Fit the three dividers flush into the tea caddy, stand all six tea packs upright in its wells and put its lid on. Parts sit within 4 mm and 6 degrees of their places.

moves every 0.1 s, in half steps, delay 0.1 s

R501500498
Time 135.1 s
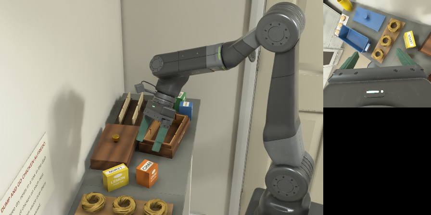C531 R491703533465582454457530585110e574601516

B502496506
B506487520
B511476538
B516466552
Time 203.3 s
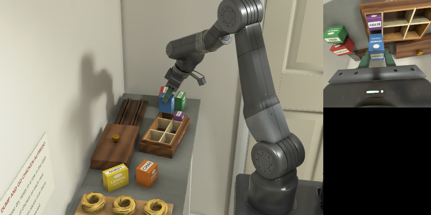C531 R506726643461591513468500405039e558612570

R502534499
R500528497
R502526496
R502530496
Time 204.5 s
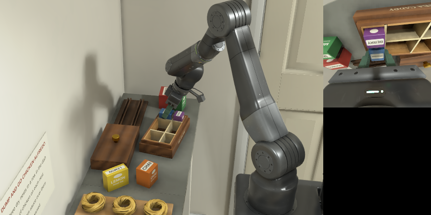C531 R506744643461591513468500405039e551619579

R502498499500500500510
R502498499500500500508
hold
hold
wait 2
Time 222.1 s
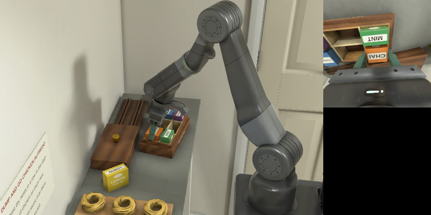C531 R494745609480598506467499405057e542614560

hold
hold
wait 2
R502478499
R501456494500498500500
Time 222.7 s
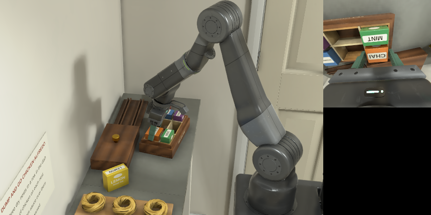C531 R494743609480598506467499405065e543614559

R494438479501492502500
R483434463501482504496
R470450444502472506500
R463474432501466507494
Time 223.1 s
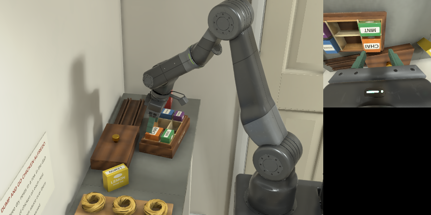C531 R492732603478597505476500403065e549609554

R459494425501464507500
R461502423499464508500
R461506423499462508500
R461506423499462508495
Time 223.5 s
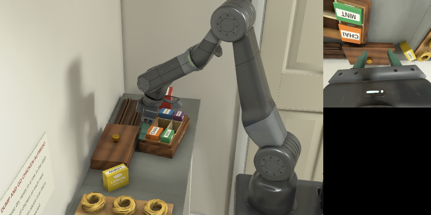C531 R483731588472596499503500400059e550608547

R461506423499464508500
R461504423498464510500
R462506425498462510500
R464506427496464508496
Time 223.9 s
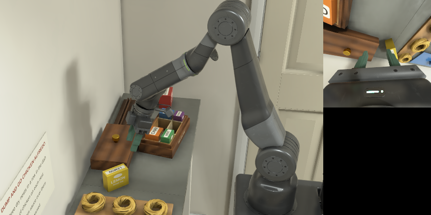C531 R474732572468594490530500405054e547608543

R467508431495466507500
R471512439495470507500
R478516454497478505500
R487516472498486504500
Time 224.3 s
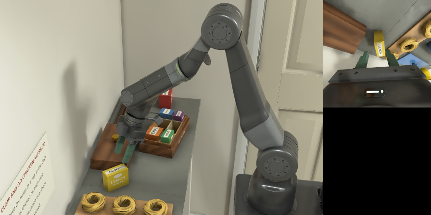C531 R467735558467592480552500414050e542610540

R494510487
hold
R503498500500500500500
R503498500
hold
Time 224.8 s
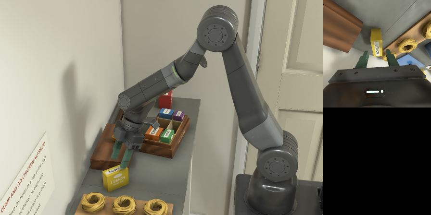C531 R466737555467592478555500417050e539611540

hold
R499510496
R495522494
R491532492
R490534490
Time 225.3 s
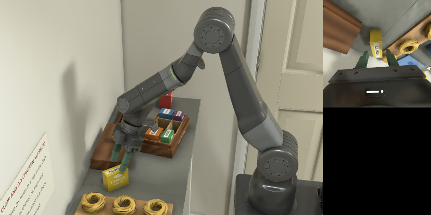C531 R464741554467592478555500417050e535613540

R492530491
R495522494
R497510497
hold
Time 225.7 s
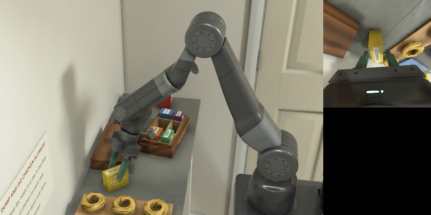C531 R463746553467592478555500417050e531616541

R502498499
R502500499500500500480
hold
hold
hold
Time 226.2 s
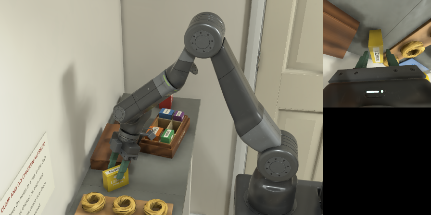C531 R462746553467592478555500417050e531616541

hold
hold
hold
hold
R503480500
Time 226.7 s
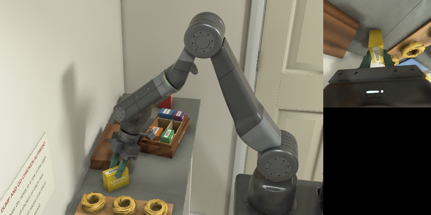C531 R462746553467592478555500417033e531616541

R503458500
R504430502500504500500
R508412507500510500500
R519412526500526500500
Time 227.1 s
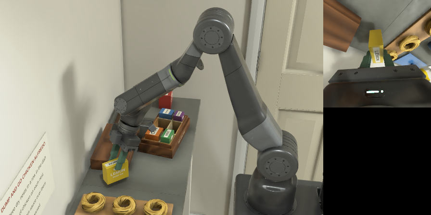C531 R463736553467592479554500416033e537613539

R529426546500544500500
R535452556500554500500
R539476561500560500500
R540492563500562500500
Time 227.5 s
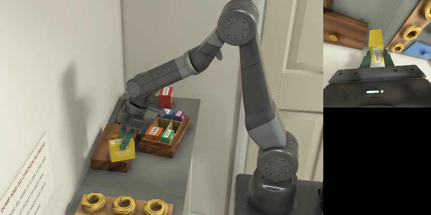C531 R470722565461592492518499402033e553605537

R540498563502562499500
R542500561502560499500
R544498560501560502500
R545498562501562502500
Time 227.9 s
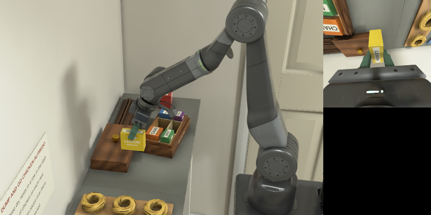C531 R478722577461592508479500402033e557604537

R545500562500562500500
R544500560500562500500
R545498562500562500500
R546498560500562500500
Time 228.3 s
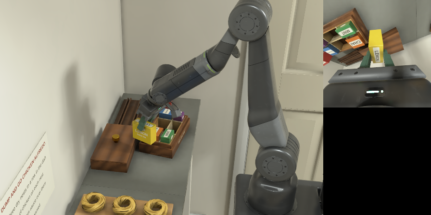C531 R488722591470592526434500425033e559603539

R546500560502562499500
R545500559502562499500
R547498557500562500500
R547498557501562502500
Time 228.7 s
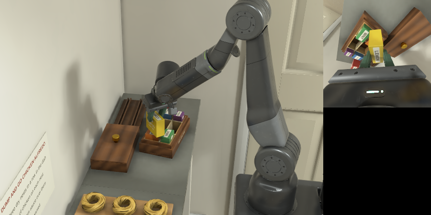C531 R497722603483592536410500457033e558604541

R548498556501562502500
R547500555502560499500
R544502552502558499500
R541504547500552500500
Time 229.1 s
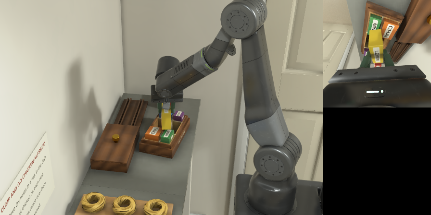C531 R507722615500592540400500501033e556605546

R537508539500546500500
R527514527500534500500
R515518516502520499500
R508512507502508499500
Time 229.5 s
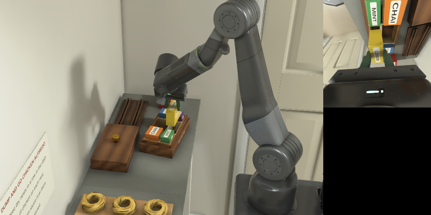C531 R513725623512592538405500530033e553608552

R503504500
hold
hold
R500514497500500503500
R500530497
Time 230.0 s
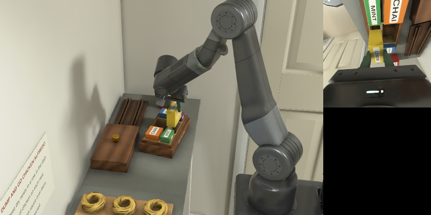C531 R514726623513592538405500532033e551609553

R503534497
R502528499
R503526497
R502530499
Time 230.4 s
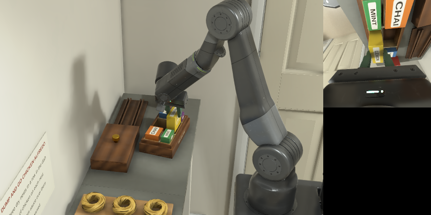C531 R514733623512592538405499532033e548611556

R503538497
R503544497
R503536497
R503524497
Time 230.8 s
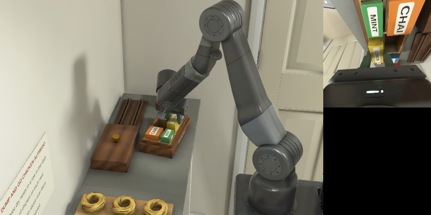C531 R514741623512592538405499532033e543614560

R502510499
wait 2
R502498499500500500510
R502498499500500500508
hold
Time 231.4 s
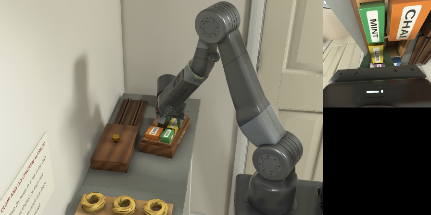C531 R514744623512592538405499532033e541616562

hold
hold
hold
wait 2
R500480497
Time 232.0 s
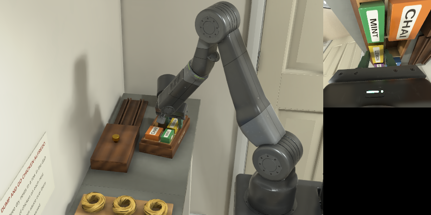C531 R514744623512592538405499532041e541616562

R501462502500500500503
R500444518500498500500
R496440542502496499507
R490454570503492500500
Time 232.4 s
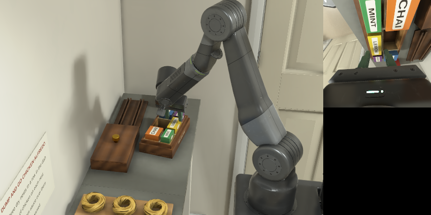C531 R513735626512592538405499531041e545613559

R488474590504490499504
R488492603503490497500
R486502604503490497505
R485504602504490499500
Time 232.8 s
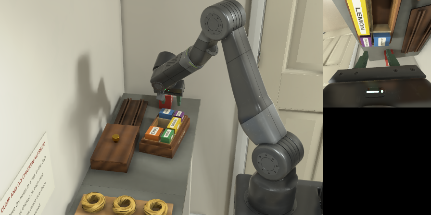C531 R511731646510591540403500525057e545615566

R487504601506490501505
R487504598504490499500
R487506595504490499503
R488508590504492499500
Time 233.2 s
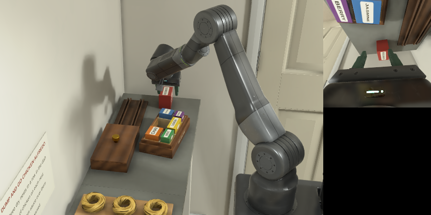C531 R508733668508590543402500517065e542624578

R492510579503492500500
R493514555503494500500
R497514531503496500500
R497508513
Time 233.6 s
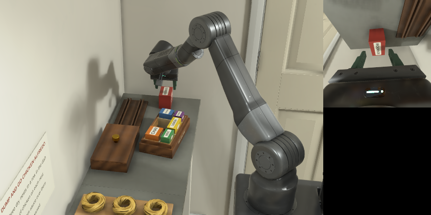C531 R505736683506589545401501512065e538633589

hold
hold
hold
hold
R504514505
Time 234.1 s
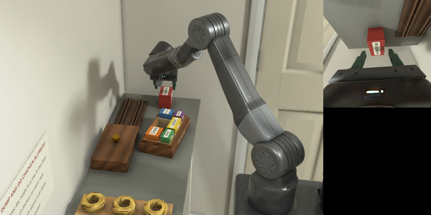C531 R505737684506589545401500512065e538634590

R506532513
R505540519
R504534517501502502500
R503518507
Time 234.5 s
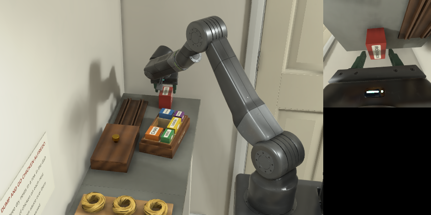C531 R506743687506589545401500512065e537638593

hold
hold
R500498497500500500482
hold
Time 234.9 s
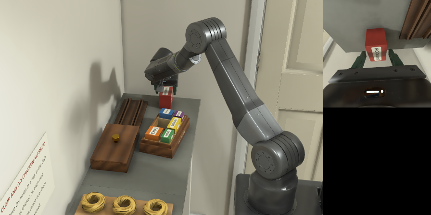C531 R506745688506589545401500513065e537639595

R502500499
hold
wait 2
R503482497
R503460497
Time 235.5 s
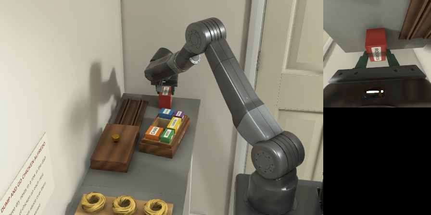C531 R506745688506589545401500513051e537639595

R502432496
R498414488
R499410467500502500500
R497418443500506500500
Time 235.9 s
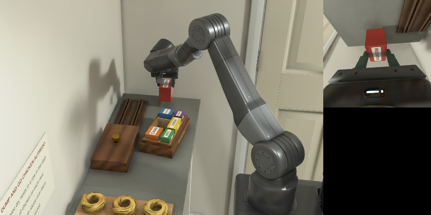C531 R506730687506589545401500513051e540631588

R496442419500508500500
R494464404500508500500
R494484397500510500500
R494494394500510500500
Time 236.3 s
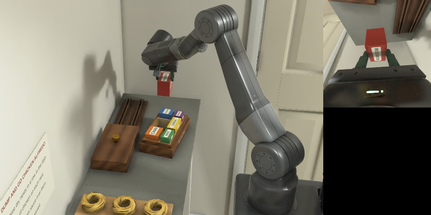C531 R505720672508589545402500518051e543622578

R494500394499510498500
R495502396500510500500
R495502399500510500500
R496504403498510501500
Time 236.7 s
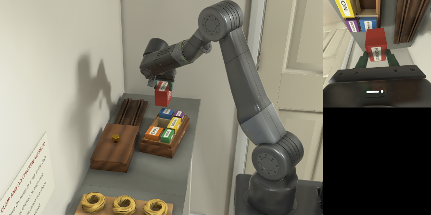C531 R503720650512589545403500525051e544616565

R496508413498508501500
R497510423500506500500
R497514446500506500500
R499518467
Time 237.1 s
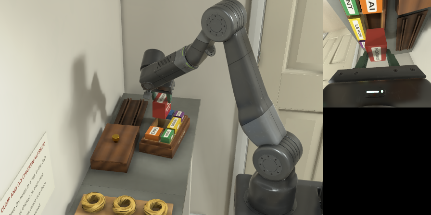C531 R502722630514589544405500531051e545612555

R500514487
hold
hold
hold
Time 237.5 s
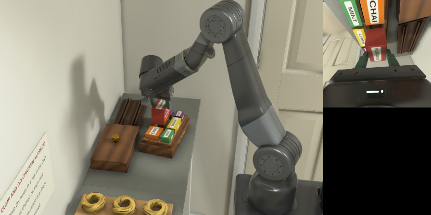C531 R501725627515589543405500532051e544612555

R502516499
R502534499
R502536499
R502526499
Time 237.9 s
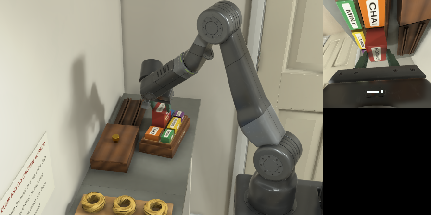C531 R501730627515589543405500532051e541614557

R502528499
R502532499
R499530498
R499522498
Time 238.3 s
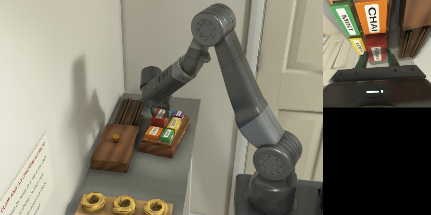C531 R501737627515589543405500532051e537617560

R500512497
hold
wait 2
R502500499
R502502499
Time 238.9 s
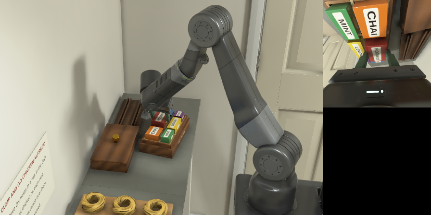C531 R501739627515589543405500532051e536618560

R502504499
R502506499
R502508499
R502508499
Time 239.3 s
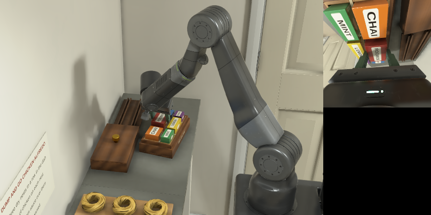C531 R501740627515589543405500532051e535618561

R502506499
R502506499
R500506497
R500506497
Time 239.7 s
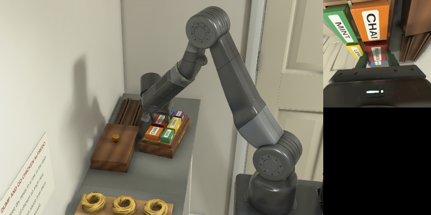C531 R501742628515589543405500532051e534620562

hold
R502500499
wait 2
R502498499500500500510
R502498499500500500503
hold
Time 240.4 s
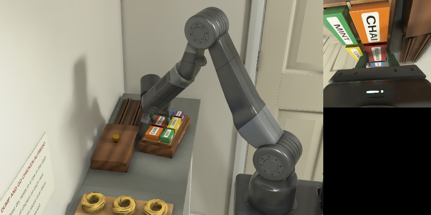C531 R501743627515589543405500533051e534620562

hold
hold
R503498497
hold
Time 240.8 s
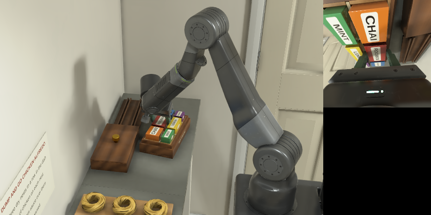C531 R501743627515589543405500533054e534620562

hold
R499478498
R493460495500498500500
R472452479498486501500
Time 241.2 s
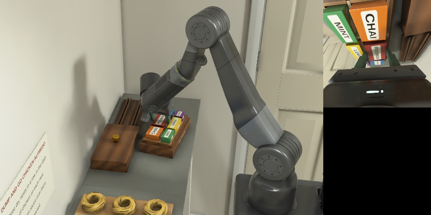C531 R501740628515589543405500532054e535619561

R449456459498474501500
R433470446498466501500
R429486444498462501497
R426496444498462501500
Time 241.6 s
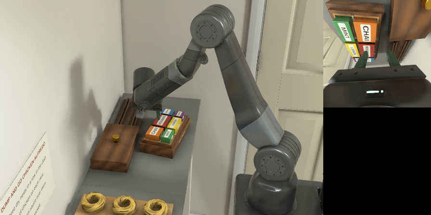C531 R489733619506589544401500513054e537615554

R428498443497462500500
R428500443497462500500
R429500444498462501500
R433502446498464501500
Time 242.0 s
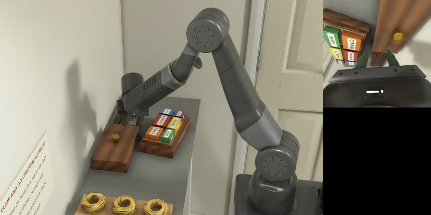C531 R471733606492590543402500481051e533616547

R440504451497468500500
R458512464497476500500
R475516479500486500500
R490510490500494500500
